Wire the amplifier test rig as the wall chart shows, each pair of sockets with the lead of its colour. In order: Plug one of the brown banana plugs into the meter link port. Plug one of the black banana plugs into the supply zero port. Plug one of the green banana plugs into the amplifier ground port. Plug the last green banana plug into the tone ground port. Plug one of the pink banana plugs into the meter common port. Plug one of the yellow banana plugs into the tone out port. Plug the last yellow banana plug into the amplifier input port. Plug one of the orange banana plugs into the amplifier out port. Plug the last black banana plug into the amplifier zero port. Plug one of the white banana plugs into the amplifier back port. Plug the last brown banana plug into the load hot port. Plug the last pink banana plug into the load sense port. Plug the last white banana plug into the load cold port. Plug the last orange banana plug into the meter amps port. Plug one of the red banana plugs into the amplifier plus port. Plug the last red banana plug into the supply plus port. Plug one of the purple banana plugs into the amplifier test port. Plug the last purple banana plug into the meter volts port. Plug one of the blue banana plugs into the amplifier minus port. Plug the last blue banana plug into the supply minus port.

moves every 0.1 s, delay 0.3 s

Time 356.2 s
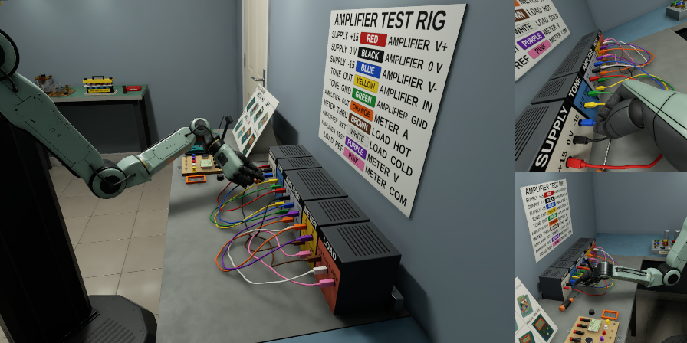C526 R501626496579556525512525404000t520547650i522566651m508553589r486548580e386611458

R503499501t503529488i505471488r500500496
R505499502t504533485i507467484m500500496
R508499502m500500496r500500497
R510500503t503533485i506468484r500500497
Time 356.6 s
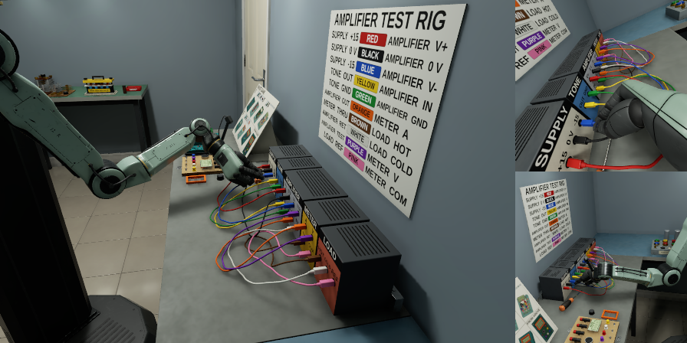C526 R502626496579556524512525404000t520548649i522564651m508553588r486548578e386611458

R511500504t504532485m501500496r500500497
R512500505500500499500m501500496r500501497
R514500503r500501497
R515501502m500500497r500501497
